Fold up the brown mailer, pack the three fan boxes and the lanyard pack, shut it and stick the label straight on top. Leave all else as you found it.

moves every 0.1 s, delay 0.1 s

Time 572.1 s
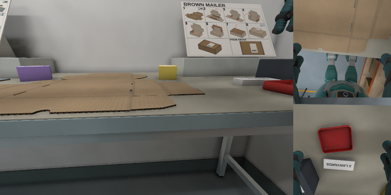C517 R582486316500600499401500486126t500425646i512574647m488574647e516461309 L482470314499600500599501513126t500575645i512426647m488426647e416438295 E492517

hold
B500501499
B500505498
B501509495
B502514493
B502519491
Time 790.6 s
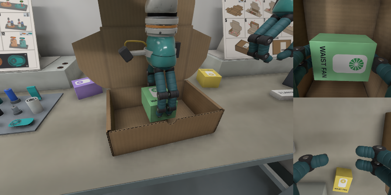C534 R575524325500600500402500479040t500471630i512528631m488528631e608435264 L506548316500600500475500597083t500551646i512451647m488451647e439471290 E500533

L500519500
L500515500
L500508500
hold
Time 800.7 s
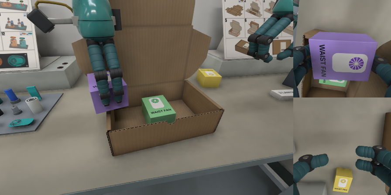C534 R575524325500600500402500479040t500471630i512528631m488528631e608435264 L478532309499600500459500591082t500550646i512451647m488451647e413460286 E500533

hold
hold
L499500499501500499500
hold
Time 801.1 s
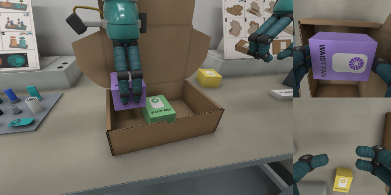C534 R575524325500600500402500479040t500471630i512528631m488528631e608435264 L489534312499600499476501597082t500550646i512451647m488451647e420462288 E500533

hold
L499513500
L499526499
L500534499
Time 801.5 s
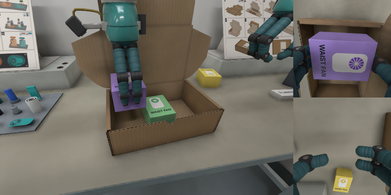C534 R575524325500600500402500479040t500471630i512528631m488528631e608435264 L489536312500600500476500597082t500550646i512451647m488451647e420463288 E500533

L501533500
L502529500
L503522501
L503517501
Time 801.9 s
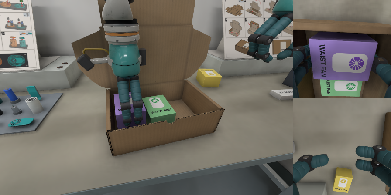C534 R575524325500600500402500479040t500471630i512528631m488528631e608435264 L489548311500600500476500597082t500550646i512451647m488451647e421471288 E500533

L502514500
L501508500
L501503500
hold
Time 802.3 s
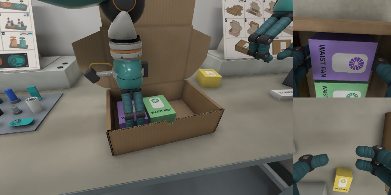C533 R575524325500600500402500479040t500471630i512528631m488528631e608435264 L490555312500600500476500597082t500550646i512451647m488451647e423475289 E500533

hold
R520504508500487500500 Lt500489500i500508500m500508500
R539508515500473500500 Lt500496500i500503500m500503500
R549510517500468500500 Lt500501500i500499500m500499500
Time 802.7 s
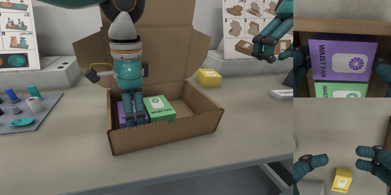C533 R581525327500600500406500466040t500471630i512528631m488528631e609437265 L490555312500600500476500597082t500550645i512450647m488450647e423475289 E500533

R548509517501468500500 Lt500502500i500498500m500498500
R547508517501467500500e505516501 Lt500503500i500497500m500497500
R546508517501467499500e501515504 L500499500t500504500i500496500m500496500
R547509517501468499500 L500489500t500509500i500493500m500493500
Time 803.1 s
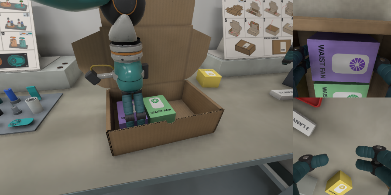C534 R599529333499600500428499431040t500471630i512528631m488528631e613445264 L490556311500600500476500597087t500553645i512448647m488448647e423475288 E500533

R544511515500470499500 L500480499t500507500
R528505510500480499500 L500465501t500504500e497477501
L498458499e496472500
L492456492500502500500
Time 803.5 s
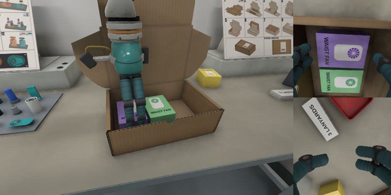C534 R616533339500600499462499408040t500471630i512528631m488528631e612453267 L490545312500600500476500597101t500560645i512442647m488442647e422470289 E500533

L484460483500504500500
L474472474499507500500
L466483466499510501500
R500500500 L462490462499511501500
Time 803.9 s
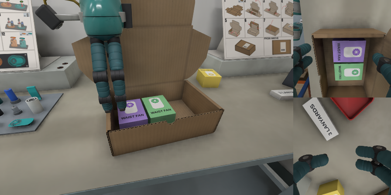C534 R616533339500600500462500408040t500471630i512528631m488528631e612453267 L482530303500600500483500599101t500560645i512442647m488442647e413460286 E500533

L464492463500511500500
L477496477
L492499492
hold
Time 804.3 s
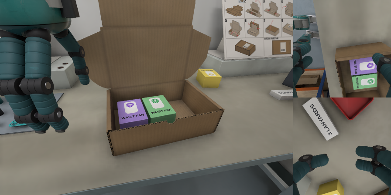C533 R616532339500600500462500408040t500471630i512528631m488528631e612453267 L470527291500600501495499600101t500560645i512442647m488441647e397456278 E500533

hold
L500500500
hold
R500499500 L499500500
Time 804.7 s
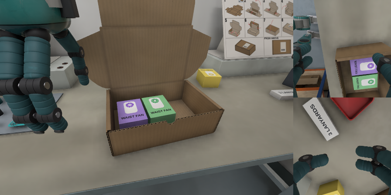C534 R616533339500600500462500408040t500471630i512528631m488528631e612453267 L469527291500600500495500600101t500560645i512442647m488441647e397456278 E500533

L499500500
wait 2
Rt500498502i500502502m500502502
Rt500489509i500512510m500512510
Rt500475515i500528516m500528516
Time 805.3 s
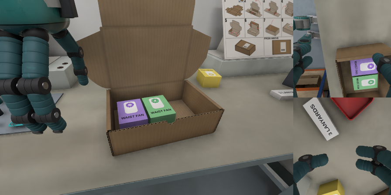C534 R616532339500600500462500408040t500471630i512528631m488528631e612453267 L469527291500600500495500600101t500560645i512442647m488441647e397456278 E500533

Rt500462514i500535514m500535514
Rt500469507i500529506m500529506
Rt500480500i500516501m500516501
Rt500491498i500510499m500510499
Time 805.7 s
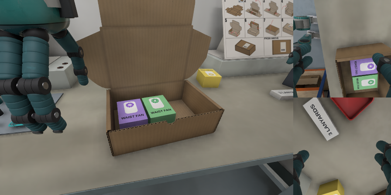C534 R616532339500600500462500408112t500434647i512564648m488564648e612453267 L469527291500600500495500600101t500560645i512442647m488441647e397456278 E500533

Rt500495499
hold
B500500504
B501498516
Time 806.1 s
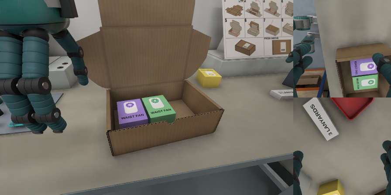C534 R616532339500600500462500408126t500425646i512574647m488574647e612453267 L469527291500600500495500600101t500560645i512442647m488441647e397456278 E500533

B502496533
B504494549
R500500501 B505493560
B505492566
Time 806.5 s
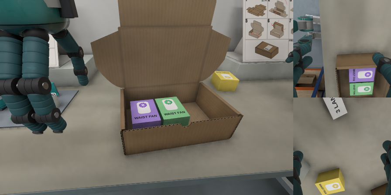C533 R616532339500600500462500408126t500425646i512574647m488574647e613453264 L469527291500600500495500600101t500560645i512442647m488441647e398456280 E500533

B504492566
B504493561
B504494550
B503496536
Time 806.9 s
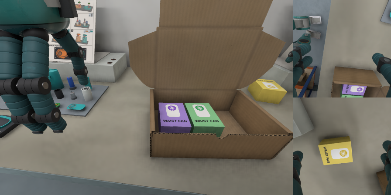C533 R616532339500600500462500408126t500425646i512574647m488574647e612453267 L469527291500600500495500600101t500560645i512442647m488441647e397456278 E500533

B501498519
hold
hold
hold
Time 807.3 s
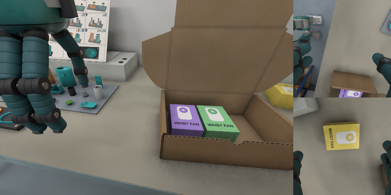C533 R616532339501600500462500408126t500425646i512574647m488574647e612453267 L469527291500600500495500600101t500560645i512442647m488441647e397456278 E500533

hold
hold
hold
R500502500t500501500i500499500m500499500
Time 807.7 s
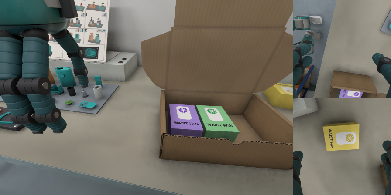C534 R616532339500600500462500408126t500425646i512574647m488574647e612453267 L469527291500600500495500600101t500560645i512442647m488441647e397456278 E500533

R501513500t500510500i500491500m500491500
R502526500t500512500i500488500m500488500
R503531500t500511500i500489500m500489500
R502529500t500501500i500499500m500499500
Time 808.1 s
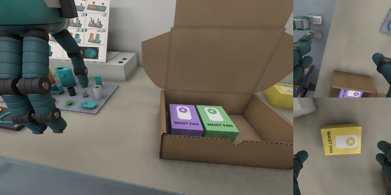C533 R617538339500600500462500408115t500433646i512566647m488566647e612456268 L469527291500600500495500600101t500560645i512442647m488441647e397456278 E500533

R502526500t500512502i500491502m500491502
R501524500t500500499i500498500m500498500
R500523501t500501499e495512505
R500521500t500503500i500497500m500497500e495510504
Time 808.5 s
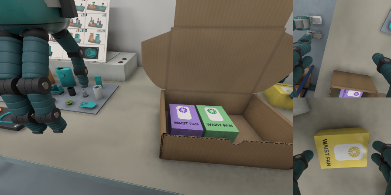C533 R617551339500600500462500408100t500441647i512558648m488558648e611463270 L469527291500600500495500600101t500560645i512442647m488441647e397456278 E500533

R499512500t500519501i500486501m500486501
R500504500t500503500i500498500m500498500
Rt500493499i500505499m500505499
Rt500488498i500509498m500509498
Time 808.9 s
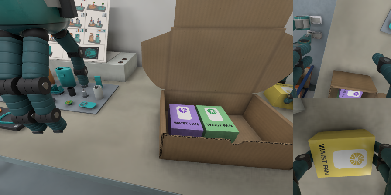C534 R617555339500600500462500408085t500449647i512552648m488552648e609466271 L469527291500600500495500600101t500560645i512442647m488441647e397456278 E500533

Rt500493499m500506499
Rt500498499i500502499m500502499
Rt500510500i500492500m500491500
Rt500509500i500488500m500488500
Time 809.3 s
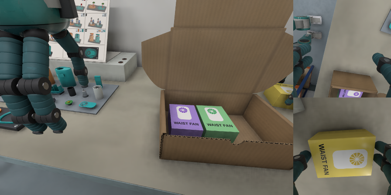C534 R617555339500600500462500408104t500439646i512560646m488560647e609466271 L469528291500600500495500600101t500560645i512442647m488441647e397456278 E500533

Rt500505500i500494500m500494500
Rt500506500i500495500m500495500
Rt500499500
Rt500507501i500491501m500491501
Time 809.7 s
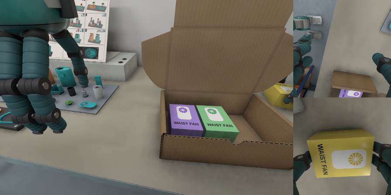C534 R617555339500600500462500408086t500448646i512551646m488551646e609466271 L469527291500600500495500600101t500560645i512442647m488441647e397456278 E500533

Rt500514500i500486500m500486500
Rt500516500m500487500
Rt500520499i500485499m500484499
Ri500485499
Rt500518499m500485499
Rt500515499i500488499m500487499
R500494500t500511500i500490500m500490500
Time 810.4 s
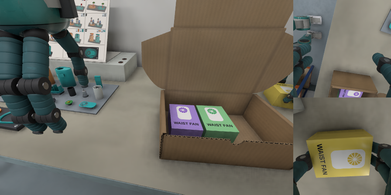C534 R617555339500600500462500408082t500449646i512547647m488548647e609466271 L469527291500600500495500600101t500560645i512442647m488441647e397456278 E500533

R500483500t500508500i500492500m500492500
R500467500t500506500i500495500m500494500
R500454498t500505500i500496500m500495500
R499452488500499501500t500504501m500496500e513466483
